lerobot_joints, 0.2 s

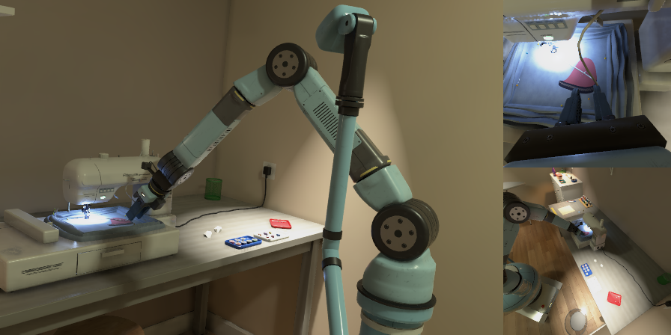R joints -55 39 9 102 -96 8 -84, 553 700 123, 35 54 -77, 84 -54 0, 25. Camera -942 473 526, 99 -8 -15, -6 -99 10
{"j1.pos": -54.5, "j2.pos": 39.4, "j3.pos": 9.5, "j4.pos": 101.6, "j5.pos": -96.3, "j6.pos": 7.7, "j7.pos": -83.9, "grip.pos": 27}

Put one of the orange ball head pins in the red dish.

{"j1.pos": -54.3, "j2.pos": 39.8, "j3.pos": 9.9, "j4.pos": 101.5, "j5.pos": -97.6, "j6.pos": 8.0, "j7.pos": -82.7, "grip.pos": 24}
